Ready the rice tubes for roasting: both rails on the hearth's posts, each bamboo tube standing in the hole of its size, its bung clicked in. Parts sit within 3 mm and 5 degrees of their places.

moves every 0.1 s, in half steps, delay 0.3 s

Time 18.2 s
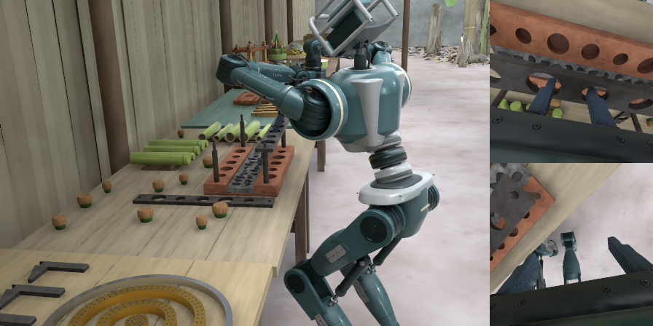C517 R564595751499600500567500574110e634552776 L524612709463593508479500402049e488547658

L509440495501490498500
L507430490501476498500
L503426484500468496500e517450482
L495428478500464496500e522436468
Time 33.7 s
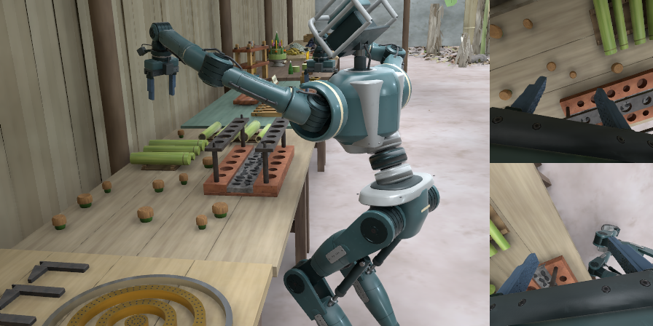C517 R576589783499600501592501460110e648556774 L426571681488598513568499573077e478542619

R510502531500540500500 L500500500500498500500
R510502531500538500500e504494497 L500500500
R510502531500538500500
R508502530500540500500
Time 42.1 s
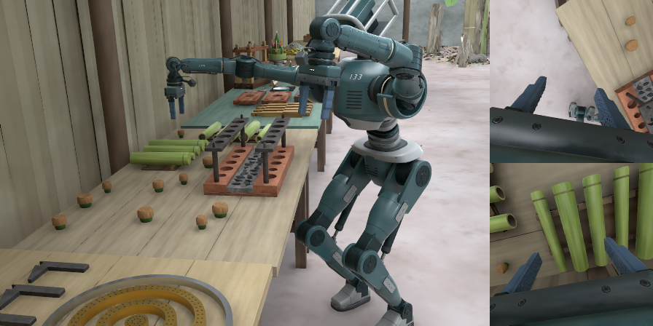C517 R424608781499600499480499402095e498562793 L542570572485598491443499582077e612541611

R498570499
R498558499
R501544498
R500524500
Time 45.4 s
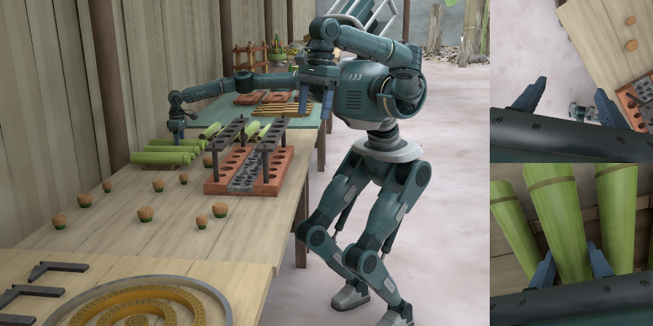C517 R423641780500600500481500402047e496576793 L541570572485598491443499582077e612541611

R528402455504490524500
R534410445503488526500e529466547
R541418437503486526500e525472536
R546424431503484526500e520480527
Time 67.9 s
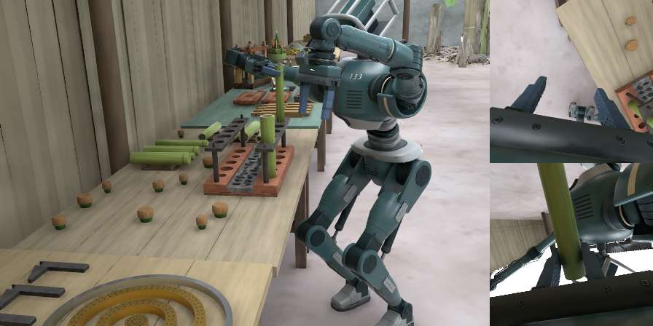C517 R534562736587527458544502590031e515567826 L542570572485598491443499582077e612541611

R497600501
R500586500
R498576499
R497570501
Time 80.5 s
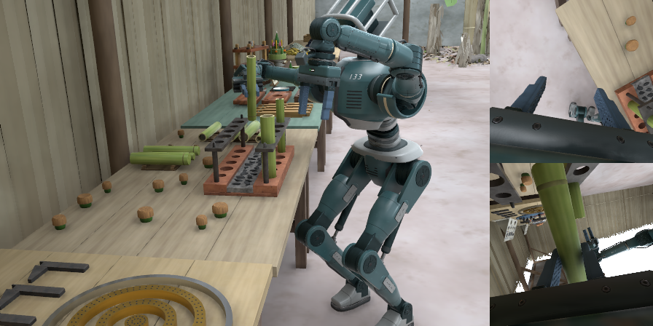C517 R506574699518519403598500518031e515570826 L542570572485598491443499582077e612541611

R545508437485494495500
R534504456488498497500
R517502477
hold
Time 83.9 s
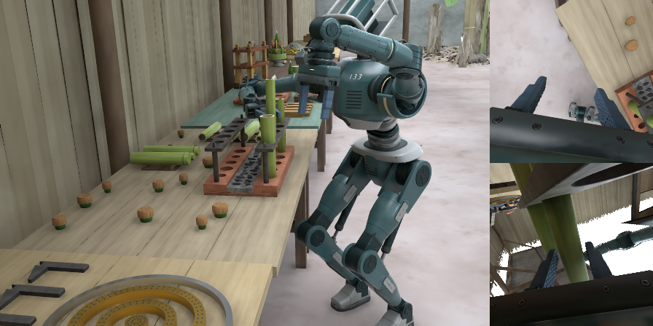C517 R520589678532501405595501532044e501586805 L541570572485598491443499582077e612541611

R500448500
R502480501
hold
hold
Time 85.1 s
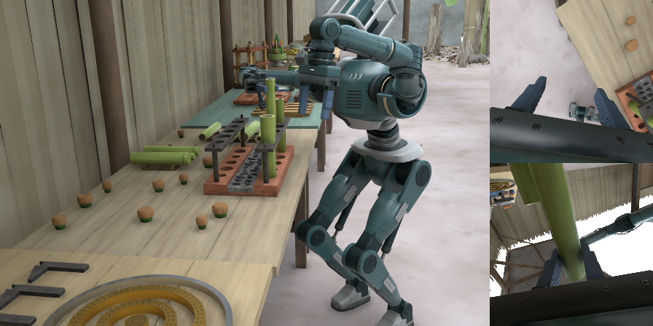C517 R521566678533499405595502533031e501572805 L542570572485598491443499582077e612541611

R495586497
R496588498
R496588498
R496582498
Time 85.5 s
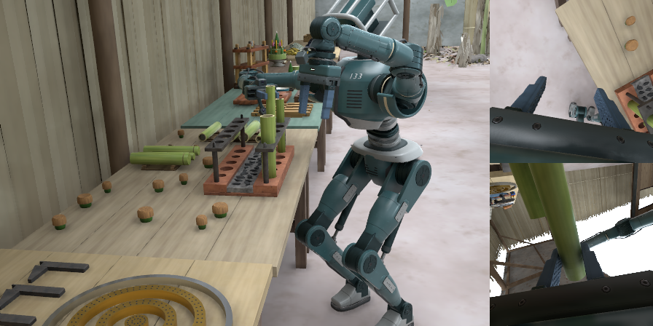C517 R521574678533499405595502533031e501577805 L542570572485598491443499582077e612541611

R496576498
R496572498
R496570498
R496540498
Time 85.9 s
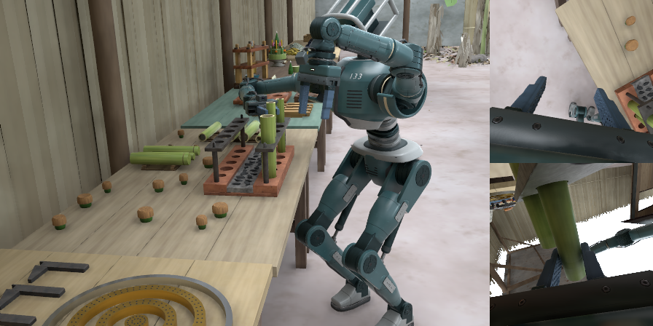C517 R521587678533499406594502533031e502587805 L542570572485598491443499582077e612541611

R497518501
R498516499
hold
hold
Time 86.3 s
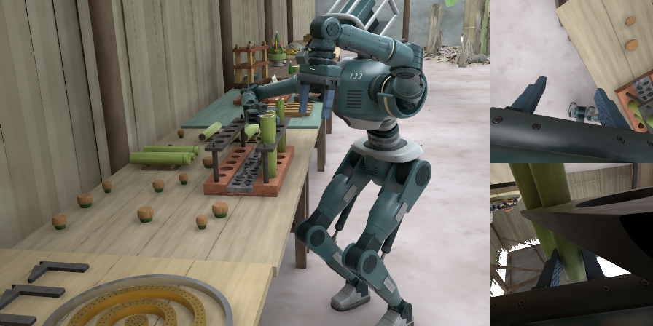C517 R520594678533498405595502533031e503593805 L542570572485598491443499582077e612541611

R497508501504500500519
R497504501
R498496499
R500496500501500503500
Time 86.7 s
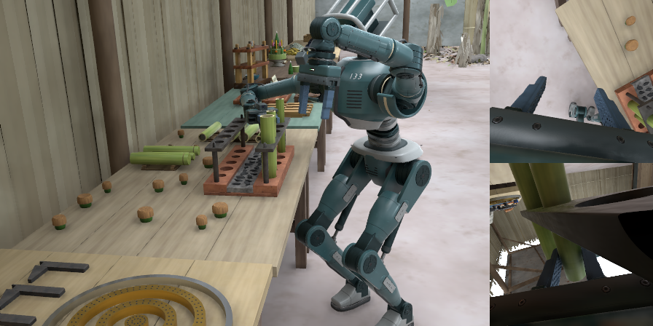C517 R520594678533499405595502532031e503593805 L542570572485598491443499582077e612541611

hold
hold
hold
R494494517500500500496e505486518
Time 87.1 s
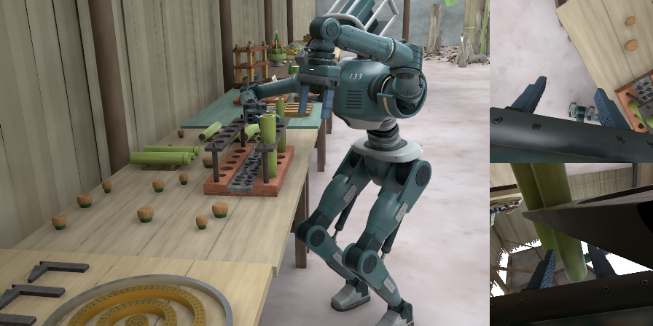C517 R520594678533500405595501533050e502592805 L542570572485598491443499582077e612541611

R487486536502500501500
R475480559508502502500
R462480573515504505500
R445484580525506507500
R433492581531508510500
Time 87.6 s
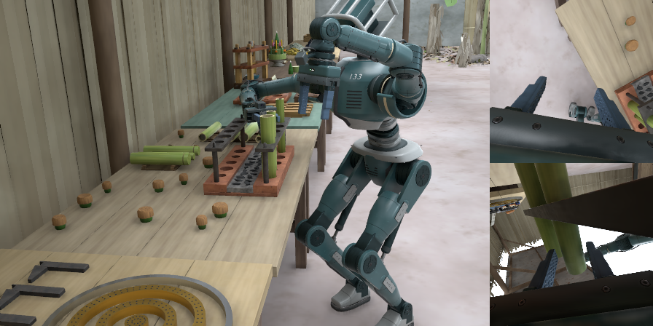C517 R519592681532501405595502532046e504589808 L542570572485598491443499582077e612541611

R427500581535510510500
R428508579536510508500
R427512576536510508500
R429514575536510508500
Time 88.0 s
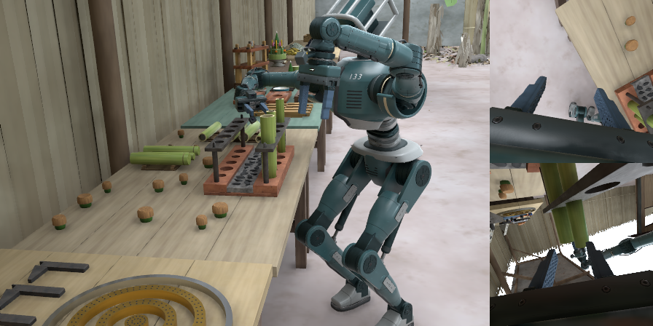C517 R510589695529515405596502529046e511577822 L542570572485598491443499582077e612541611

R435514573538512509500
R437516572537512506500
R439518573537510506500
R441520574537510506500
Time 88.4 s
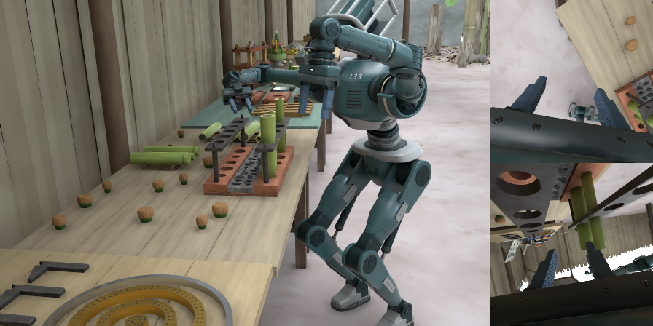C517 R495591711520540410597502523046e517574828 L542570572485598491443499582077e612541611

R445522574538510504500
R448522573538510504500
R450524574538510504500
R451526576537510502500
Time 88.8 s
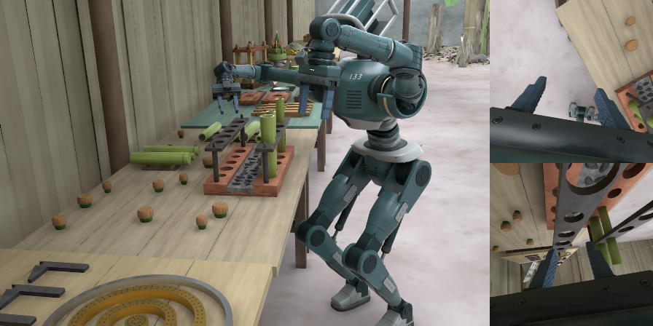C517 R480595728509565425599502514046e518573830 L542570572485598491443499582077e612541611

R454526578537510502500e494490493
R457526577537510502500e492488489
R459528578537510502500e493492492
R460530581538510500500e493498492
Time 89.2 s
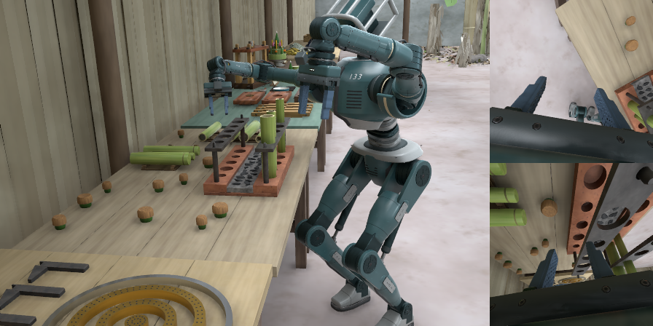C517 R471599742503581441600502508046e517572829 L542570572485598491443499582077e612541611

R462530581538510500500e490494489
R465532583538512498500
R467532584538512498500
R470534588537510497500
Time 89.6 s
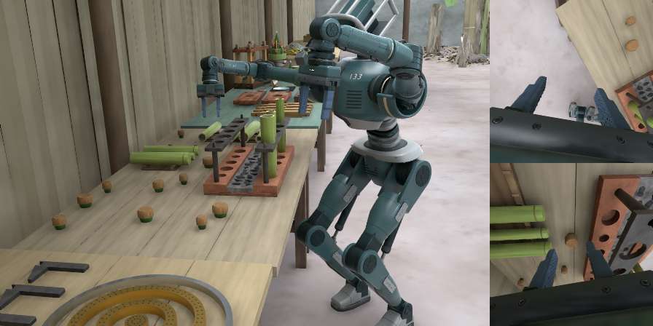C517 R461605758499593464600502501046e516571827 L542570572485598491443499582077e612541611

R474536589537510497500
R477536591537510496500
R478536594537510496500
R481538597537510496500
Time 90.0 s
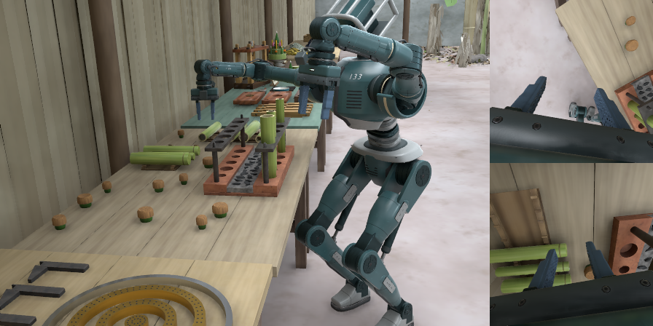C517 R453612778498600494600501492046e514570825 L542570572485598491443499582077e612541611

R485540601536510495500
R489540603537510493500
R493540599534510494500
R495536590529508494500
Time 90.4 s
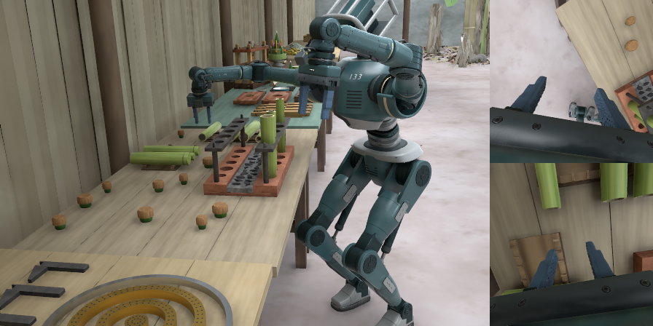C517 R449619795502599517599501486046e512571823 L542570572485598491443499582077e612541611

R497528572522506495500
R499520553515504496500
R501510527
hold
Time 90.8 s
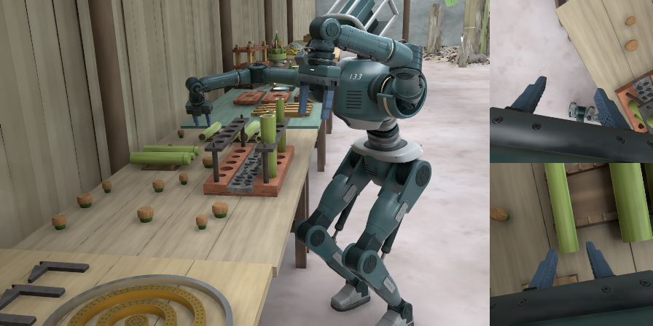C517 R446628818509590542598500478046e511573822 L542570572485598491443499582077e612541611

hold
hold
hold
hold
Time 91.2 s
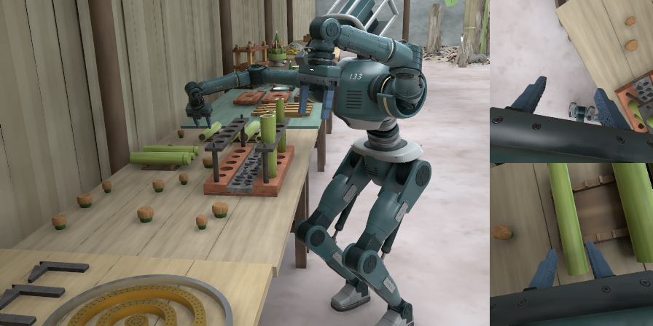C517 R446631825511587548597500476046e511574822 L542570572485598491443499582077e612541611

R498500499e500490496
Re499490497
hold
hold
hold
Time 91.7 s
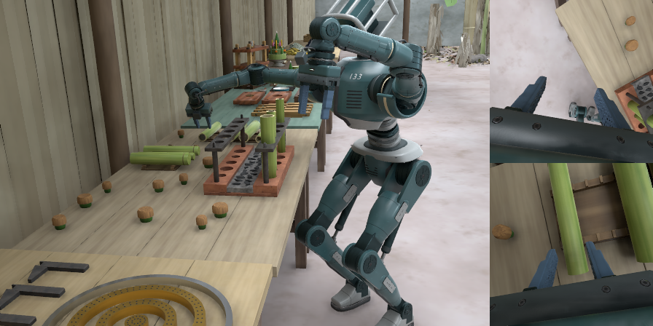C517 R446631825511587548597500476046e511573822 L542570572485598491443499582077e612541611

R502516501502500501500
R504534502502502501500
R504548502
R502552501
R500544500
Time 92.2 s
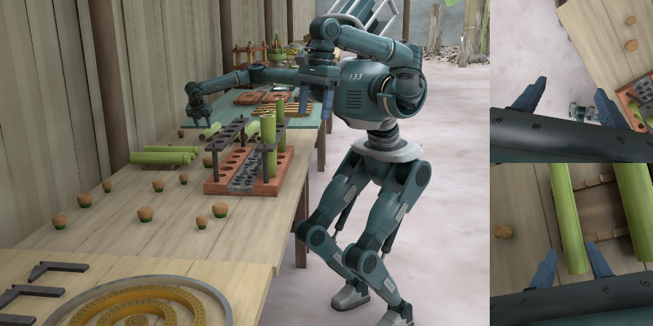C517 R446632825511587548597501476046e511573821 L542570572485598491443499582077e612541611

R500532500
R500516500
hold
hold
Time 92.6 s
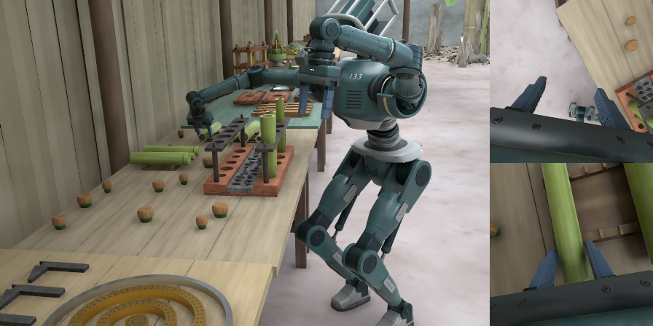C517 R447642825512587548597501476046e510575820 L542570572485598491443499582077e612541611

R500498500500500500460
R500500500500500500460
R500500500500500500460
hold
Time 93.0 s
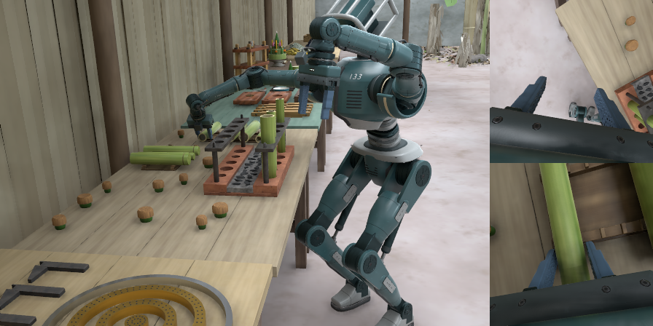C517 R447644825511587548597501476046e509576820 L542570572485598491443499582077e612541611

R500496500
R500480500
R499460497500498500500
R500436487502494501500
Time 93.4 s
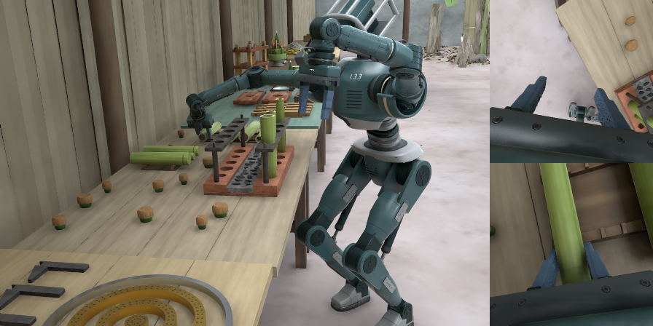C517 R447644825511587548597501476039e509576820 L542570572485598491443499582077e612541611

R499418473500490500500
R502410454493486501500
R505412438484484501500
R509418429479484503500
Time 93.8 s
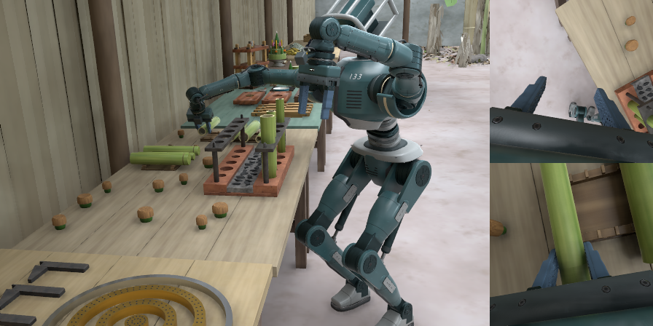C517 R447637824510587548597501477039e511574822 L541570572485598491443499582077e612541611

R513420425477482502500
R517422422477482502500
R520424419476482500500
R524428416474480499500
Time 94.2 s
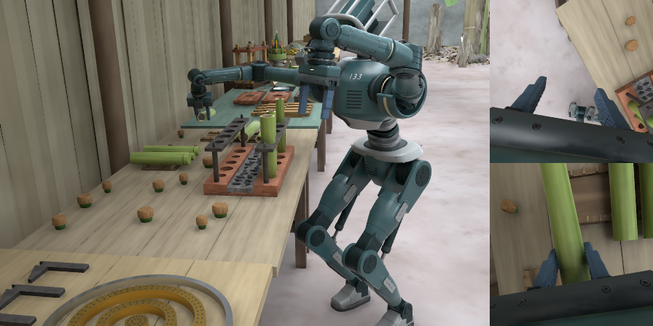C517 R448617810503593537599501490039e513571824 L541570572485598491443499582077e612541611

R525428414472480498500
R529430414472480498500
R531430415470480497500e493476488
R536432415470478497500e494476489
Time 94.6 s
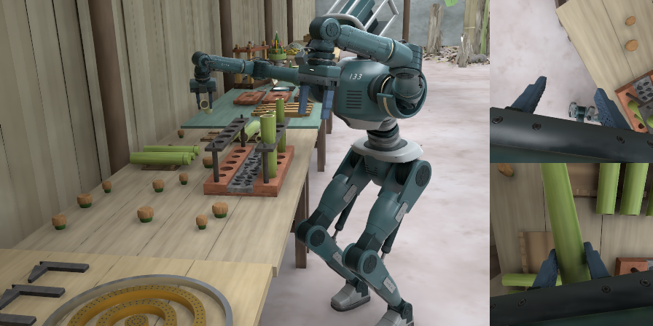C517 R453601794498598519600501504039e513568824 L541570572485598491443499582077e612541611

R537432416471478495500e492478485
R539436417472478494500e489482481
R541438418470480493500e489480481
R544440417471480491500
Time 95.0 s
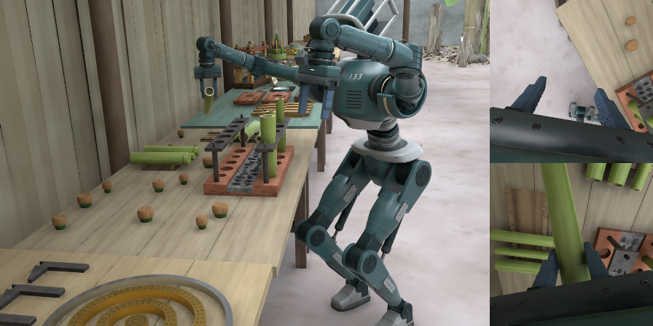C517 R460587776499600497598501519039e512564822 L542570572485598491443499582077e612541611

R546440416471480491500
R548442417472478489500
R552442418472478489500
R554444417473480487500
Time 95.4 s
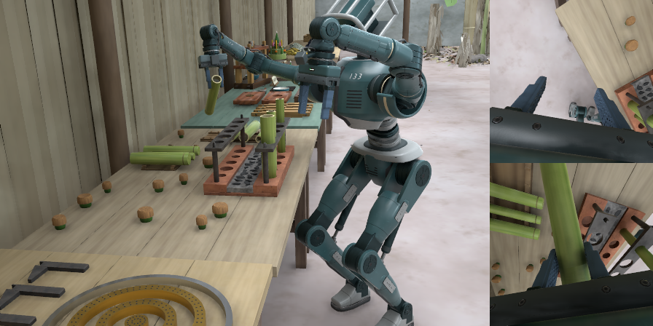C517 R469574759508597476594501533039e510560819 L542570572485598491443499582077e612541611

R557446416471480486500e487482472
R561448416472480485500e489484473
R565450418474480485500e489486473
R570454418476480484500e485488466
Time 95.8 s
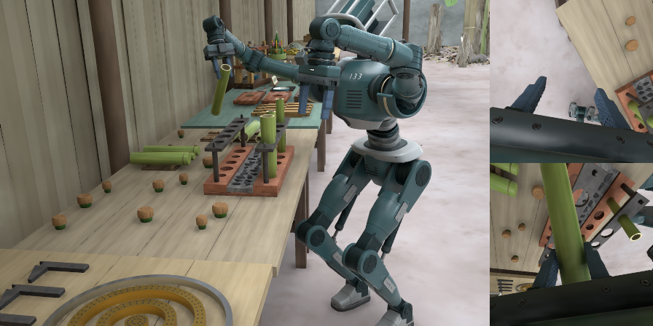C517 R480563742521589459588501547039e507558813 L542570572485598491443499582077e612541611

R571460419477480483500e485492466
R574466418477482483500e485496466
R577472421477482483500e486498469
R580484423480482482500e486504469
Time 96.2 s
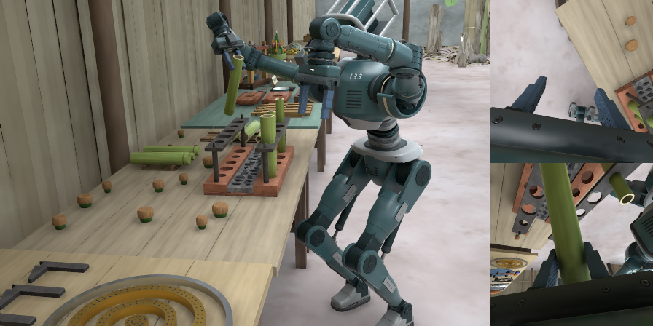C517 R493554727535578449582501558039e505555807 L541570572485598491443499582077e612541611

R583494426482484483500e487508472
R579510435483486483500e487514476
R571520447486488487500e490516484
R555526464489492490500
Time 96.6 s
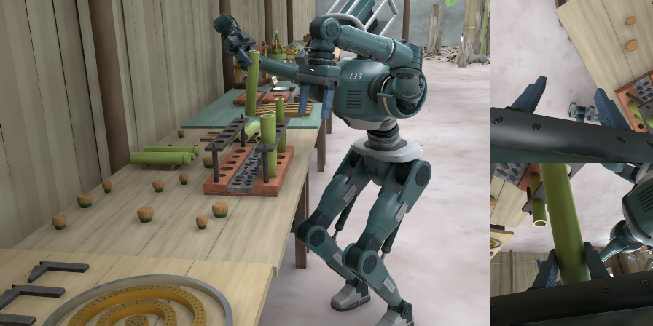C517 R511548708554562443572501570039e502554800 L542570572485598491443499582077e612541611

R537524478494496493500
R516516490497498496500
hold
hold
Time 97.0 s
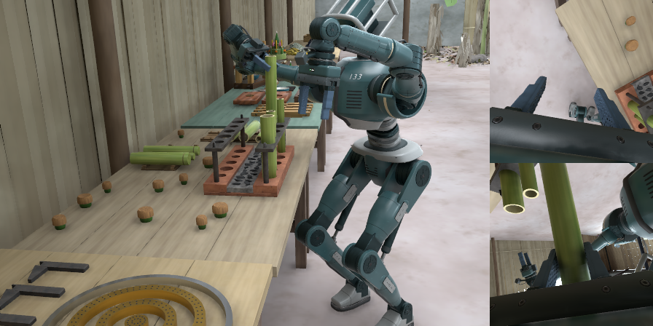C517 R524552699563552443567501575039e500558796 L542570572485598491443499582077e612541611

R500500500
R500502500
R497514501
R495528502
R496542503
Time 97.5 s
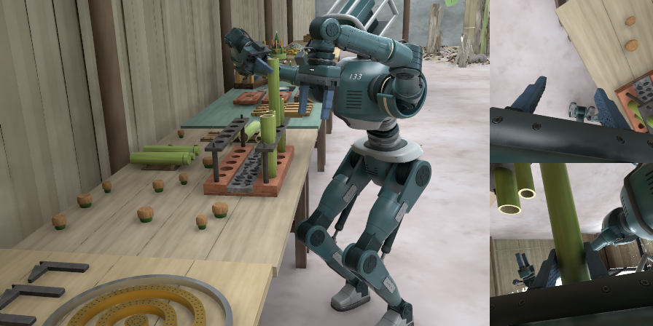C517 R526554698565551443566501575039e499559796 L542570572485598491443499582077e612541611

R499552502
R500570500
R498594499504500502500
R499610497e502536519
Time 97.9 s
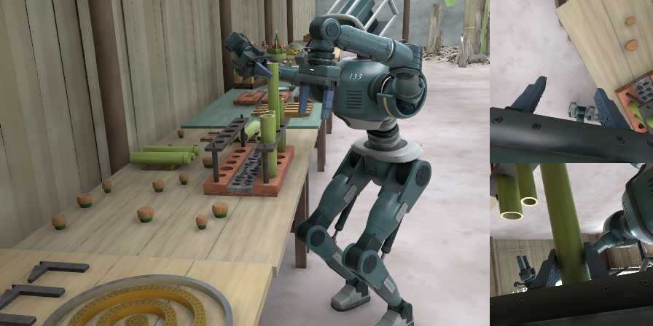C517 R526558698565551443566501575039e499561798 L541570572485598491443499582077e612541611

R498612499e503532517
R500598500
R500584500
R500572500
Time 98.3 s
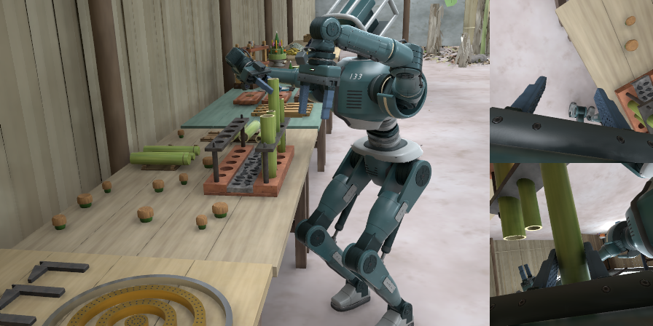C517 R526571698564550443566501575039e499568801 L542570572485598491443499582077e612541611

R500568500
R500566500
R497560501
R497536501
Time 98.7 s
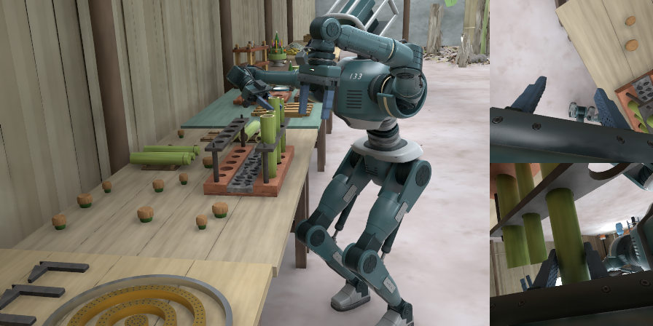C517 R525589698564551443566501575039e500573803 L542570572485598491443499582077e612541611

R499518502
R500516500
hold
hold
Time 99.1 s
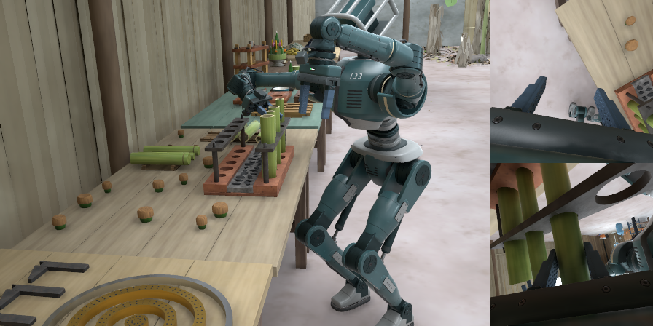C517 R525596698565550442566501575039e500576803 L542570572485598491443499582077e612541611

hold
R500510500503500504519
R500504500
R500500500
hold
